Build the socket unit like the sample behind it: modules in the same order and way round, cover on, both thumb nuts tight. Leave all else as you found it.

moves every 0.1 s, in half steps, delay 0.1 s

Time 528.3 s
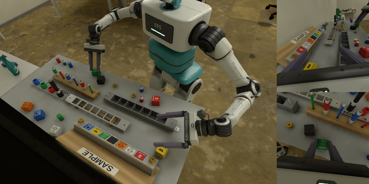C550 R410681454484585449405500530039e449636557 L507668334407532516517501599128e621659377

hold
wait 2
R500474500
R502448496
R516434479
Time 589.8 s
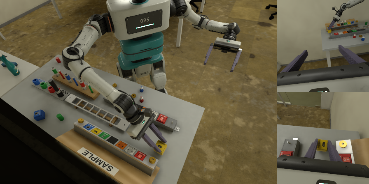C550 R511672320554576464445500417039e418600390 L596656416452532418414501551128e600655538

R460420580
R460426580
R469442565
R478458546
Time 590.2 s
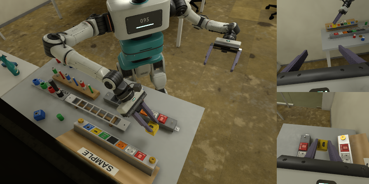C550 R504657335554576464445500417039e406591396 L596656416452532418414501551128e600655538

R488478523e483482513
Re498490504
hold
hold
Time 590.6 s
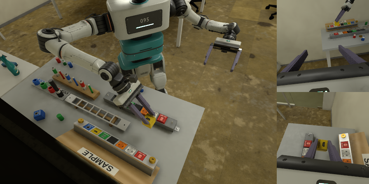C550 R502654339554577465445500416039e401587399 L596656416452532418414501551128e600655538

hold
B500500492
B500500479
R498500500 B500500464
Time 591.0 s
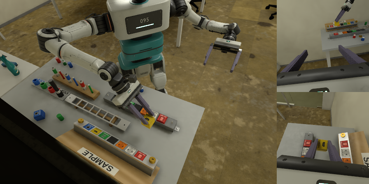C550 R499654339553577464444500417039e400587400 L595656414451532419415501552128e600655537

R496500500 L498500498 B500500451
B500500441
R498500500 B500500434
B500500429
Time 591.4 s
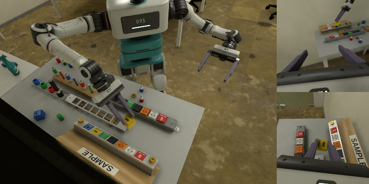C550 R470654340546577455430500429039e383587419 L578656396437532429426501567128e606655515

L498500500 B500500428
B500500430
B500500436
L502500500 B500500445
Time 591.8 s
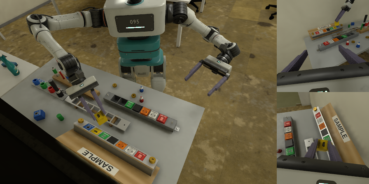C550 R437654348535576446416500445039e369587443 L554656380423532444442501581128e608655490

B500500457
R502500500 B500500470
L502500502 B500500485
R504500498 L504500502
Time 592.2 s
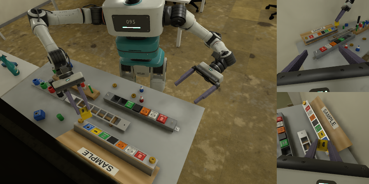C550 R424654354530576443411500454039e365587454 L543656374418532452450501586128e607655479

hold
hold
hold
R502500504
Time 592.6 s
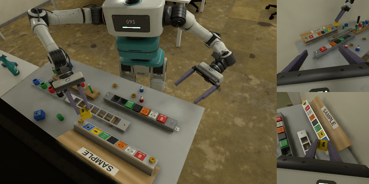C550 R424654353530577443411500454039e365587454 L544656374418532452450501586128e607655479

R521506516500496500500
R543514533500490500500
R567522553500478500500
R586526567500464500500
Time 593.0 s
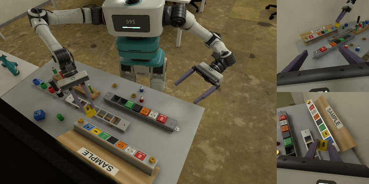C550 R433657360534577446416500446039e365587455 L544656374418532452450501586128e607655479

R596528574500454500500
R599530576500450500500e505516486
R594534575502452498500e512516477
R588534569502460498500e512520475
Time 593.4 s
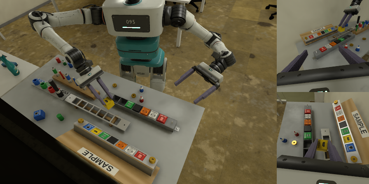C550 R451662374549577458436499423039e365590453 L544656374418532452450501586128e607655479

R567530553500474500500e516516475
R543526535500486500500e511508483
R522520518e507504489
R506512505
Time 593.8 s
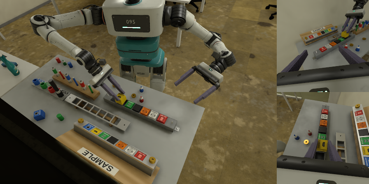C550 R464669385556577468450500413039e369593447 L544656374418532452450501586128e607655479

hold
R500502500
hold
hold
R500502500
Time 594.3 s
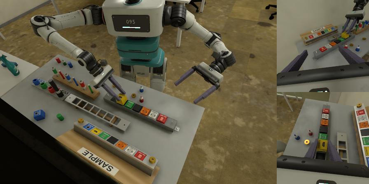C550 R465670385556577468450500413039e369593447 L544656374418532452450501586128e607655479

R500504500498498500500
R500508500
R500512500
R500516500
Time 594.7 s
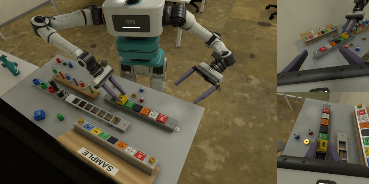C550 R465672385556576468451499413039e369594447 L544656374418532452450501586128e607655479

R500516500
hold
hold
hold
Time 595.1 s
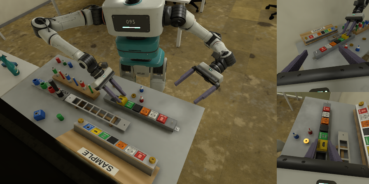C550 R465674385556576468451499413039e369595446 L544656374418532452450501586128e607655479

R500510500
R500520500
R500524500
R500524500500502500500
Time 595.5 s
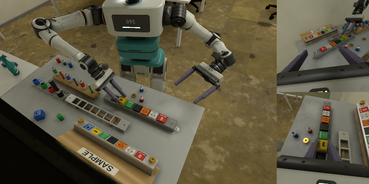C550 R465677385556576468451499413039e370597445 L544656374418532452450501586128e607655479

R498518500
R498510500500500500510
hold
hold
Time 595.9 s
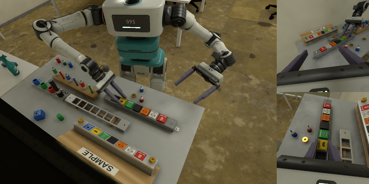C550 R465680385556576468451499413040e370598445 L544656374418532452450501586128e607655479

hold
hold
hold
R488480503500502500500
R472460504500502500509
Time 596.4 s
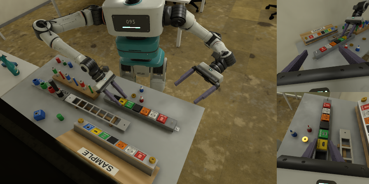C550 R464678385556576467450499413049e369597446 L544656374418532452450501586128e607655479

R448446500500506500500
R425442494500510500500e459482564
R407454490500514500500e458490572
R397472490502516500500e460506572
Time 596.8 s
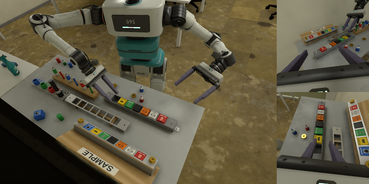C550 R448667384553576463444499417058e361594459 L544656374418532452450501586128e607656479

R391488489502516500500e466512569
R389498489500518500500
R391502489500520500500
R391500487500520500500
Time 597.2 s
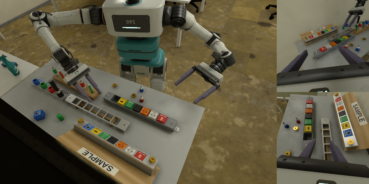C550 R424665382548576457433500426058e354598474 L544656374418532452450501586128e607656479

R389500487500520500500
R389502487500522502500
R389500487500522502500
R389500489500522500500e495502535
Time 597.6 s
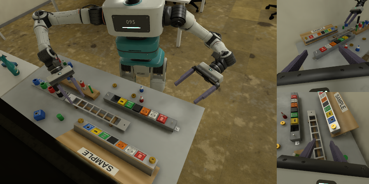C550 R403665380541576450424500436058e352601483 L544656374418532452450501586128e607656479

R389500489500522500500e496502526
R389500487500522502500
R389502487502522502500
R389502487500520500500
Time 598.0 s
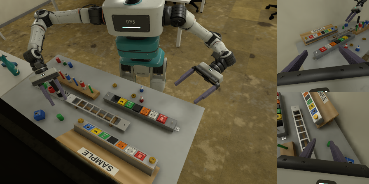C550 R375665377532577444413500451058e351603489 L544656374418532452450501586128e607655479

R389504487500518500500
R389510489500516500500
R397522488500514502500
R407538490500512502500
